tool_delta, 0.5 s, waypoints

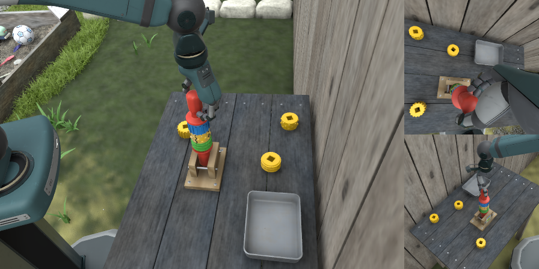R -75 487 578, -41 80 44, 54 60 -58, 49, tips 15 14 125, 22 79 125, 4 78 125. Camera 1533, -9 72 69, 99 12 0

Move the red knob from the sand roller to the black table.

R497499500500582608501t500499500i500500500m500500500
